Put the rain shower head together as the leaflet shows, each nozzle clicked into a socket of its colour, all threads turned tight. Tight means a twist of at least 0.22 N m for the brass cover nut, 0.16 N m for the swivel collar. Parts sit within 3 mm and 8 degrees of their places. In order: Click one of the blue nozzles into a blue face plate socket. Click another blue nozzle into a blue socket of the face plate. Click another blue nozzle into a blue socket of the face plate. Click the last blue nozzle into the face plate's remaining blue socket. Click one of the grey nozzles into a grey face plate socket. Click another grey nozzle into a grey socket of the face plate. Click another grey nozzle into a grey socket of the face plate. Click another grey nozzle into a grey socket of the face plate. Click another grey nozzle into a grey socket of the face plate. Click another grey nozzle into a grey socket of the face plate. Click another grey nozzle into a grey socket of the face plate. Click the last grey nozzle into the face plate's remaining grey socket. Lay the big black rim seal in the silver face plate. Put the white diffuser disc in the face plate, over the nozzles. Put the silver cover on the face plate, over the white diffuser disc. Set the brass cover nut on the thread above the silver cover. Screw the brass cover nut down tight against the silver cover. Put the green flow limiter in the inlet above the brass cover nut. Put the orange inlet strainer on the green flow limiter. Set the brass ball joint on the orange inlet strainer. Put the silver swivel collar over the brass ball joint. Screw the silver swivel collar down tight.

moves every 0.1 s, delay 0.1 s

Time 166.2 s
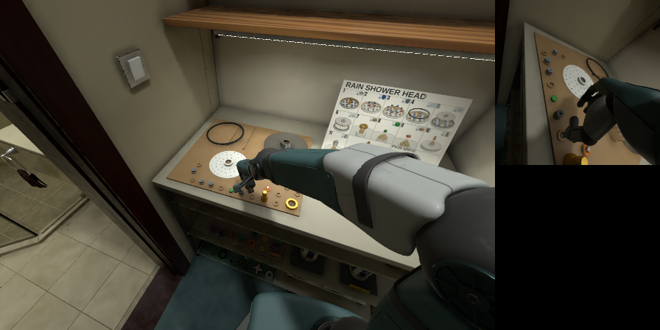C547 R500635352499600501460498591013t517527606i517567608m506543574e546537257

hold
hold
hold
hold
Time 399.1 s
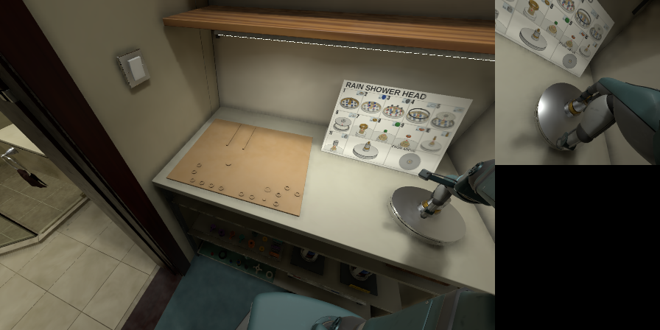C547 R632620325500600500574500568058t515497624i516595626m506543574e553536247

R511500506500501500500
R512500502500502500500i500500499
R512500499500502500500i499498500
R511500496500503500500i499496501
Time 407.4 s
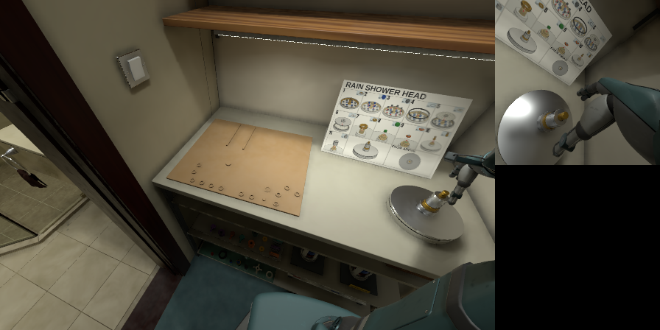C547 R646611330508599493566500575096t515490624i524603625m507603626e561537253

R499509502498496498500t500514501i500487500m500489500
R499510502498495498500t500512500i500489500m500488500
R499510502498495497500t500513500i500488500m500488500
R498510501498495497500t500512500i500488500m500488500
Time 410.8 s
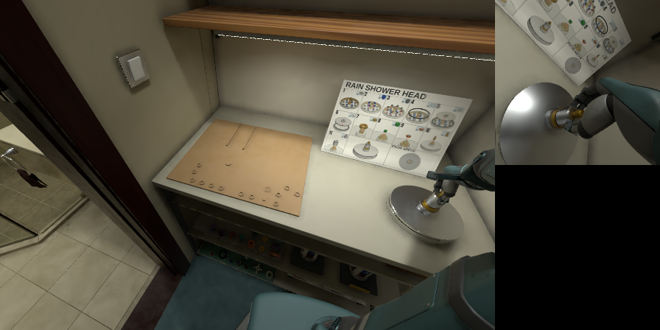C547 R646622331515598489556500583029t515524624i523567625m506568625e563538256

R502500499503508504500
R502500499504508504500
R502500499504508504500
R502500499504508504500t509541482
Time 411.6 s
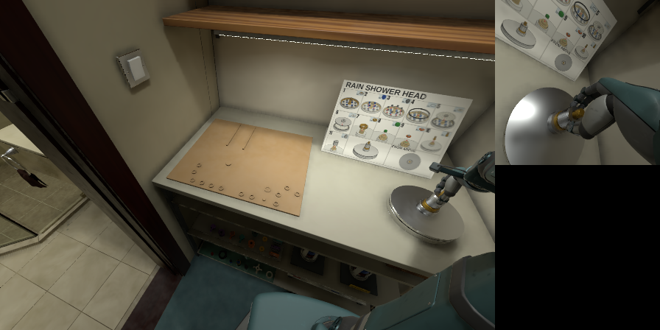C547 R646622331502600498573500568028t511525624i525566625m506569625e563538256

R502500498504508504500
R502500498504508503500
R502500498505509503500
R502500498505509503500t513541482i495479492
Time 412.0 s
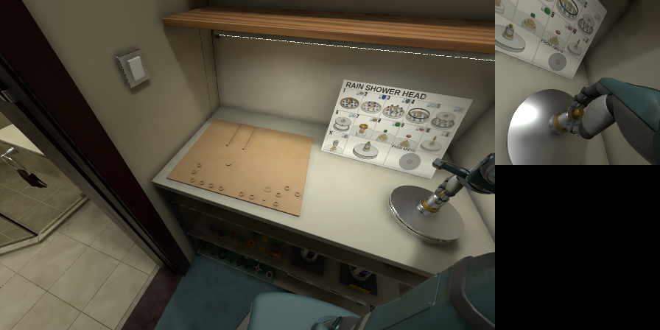C547 R646622331497600504581500559028t511525624i525566625m506568625e564538256

R502500498505509503500
R502501498505509503500
R501501498505508503500
R501501498504507502500
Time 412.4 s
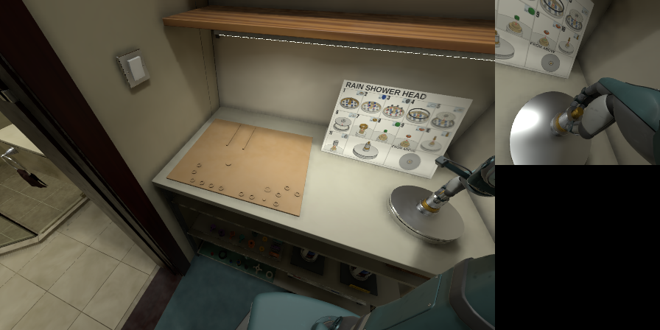C547 R646622331493599512587500549028t512524624i524567625m505568625e563538255

R501501498503505502500t514541481
hold
hold
Rt512533488i497483494m500485494
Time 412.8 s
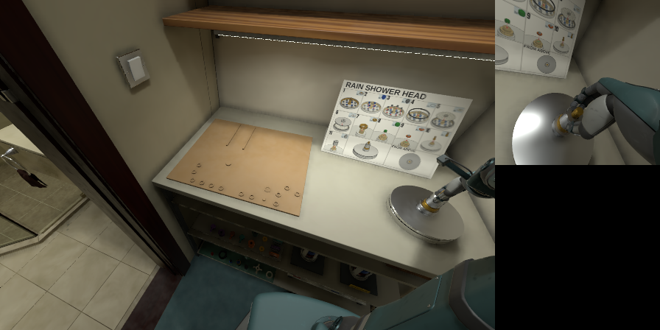C547 R646622331492598516590500544028t511524624i524567625m506569624e563538255

Rt504511498i499494499m500494499
Rt500499500i500501500m500501500
Rt500497500i500503500m500503500
Rt501495500i499505500m500504500
R501500499t503484500i500516499m500517500
Rt504485500i499516499m500515500
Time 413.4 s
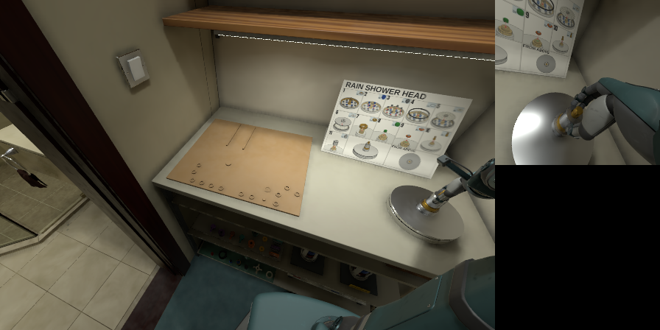C547 R646622331492598516590500543043t511517624i524575626m506576625e563538255

Rt503491500i500510499m500508500
Rt502498500m501501500
Rt501501500
R500499500
R500493500499498499500
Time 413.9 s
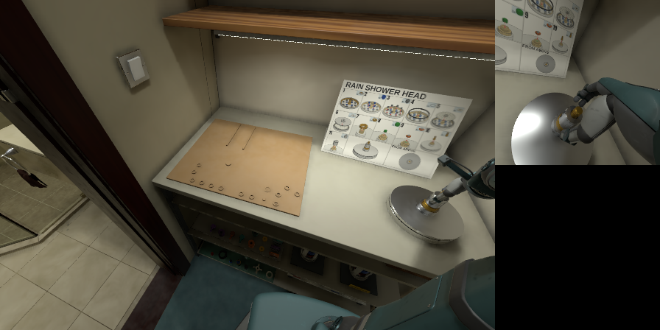C547 R646622331492598516590500543061t515509624i524585625m507585625e563538255

R500486500498497499500
R500474500496494498500
R496467500495492497500
R480474498495490497500
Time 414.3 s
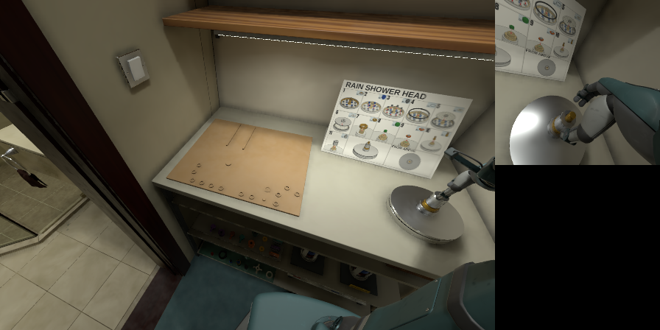C547 R646612330494599510586500551061t515509624i524585625m507585625e560537253

R464485494495488497500
R454491492496487497500
R453494492496487497500
R456496493496488498500
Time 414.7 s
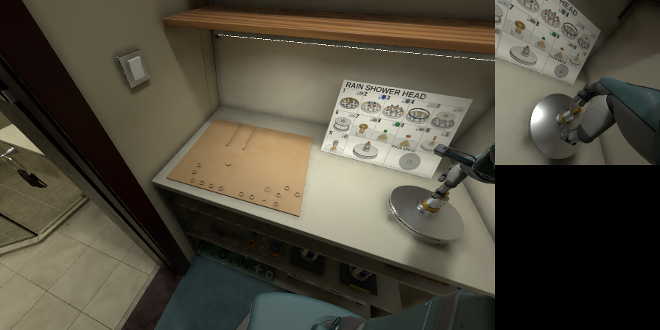C547 R631607327497600504577499564061t515509624i524585625m507585625e552536246

R461497495497489498500
R471497497498492499500
R482498498499495500500
R491500500
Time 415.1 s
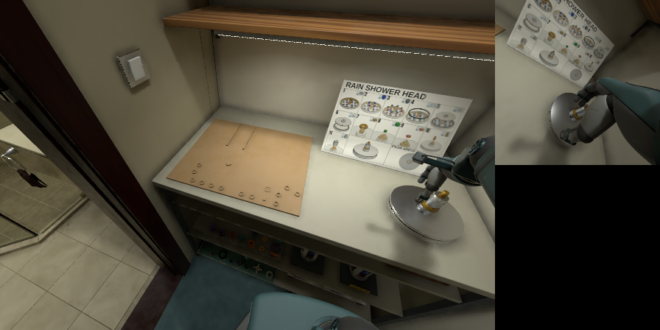C547 R617606324500600500567500574061t515509624i524585625m507585625e543537236

hold
hold
hold
hold
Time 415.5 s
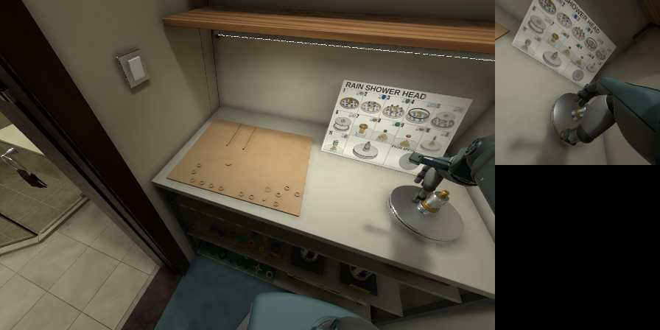C547 R615606324500600500566500575061t515509624i524585625m507585625e542537235

hold
hold
hold
hold
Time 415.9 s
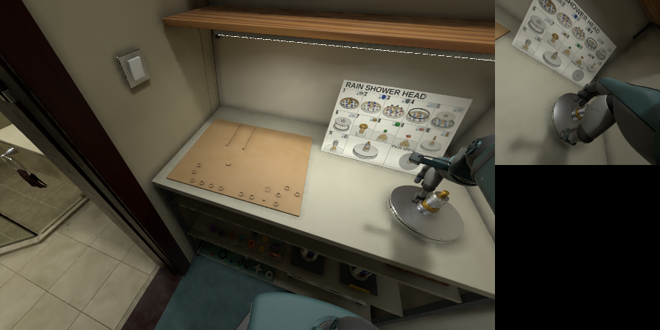C547 R615606324500600500566500575061t515509624i524585625m507585625e542537235

hold
hold
hold
hold
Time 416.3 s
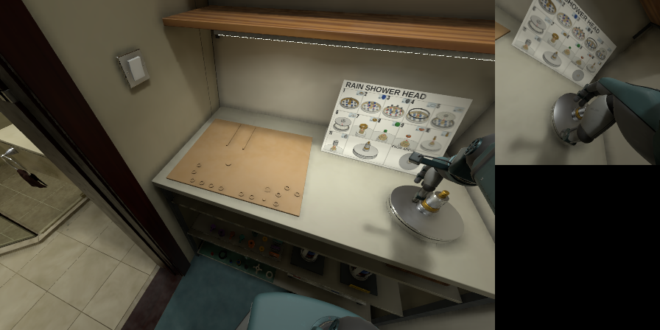C547 R615606324500600500566500575061t515509624i524585625m507585625e542537235

done
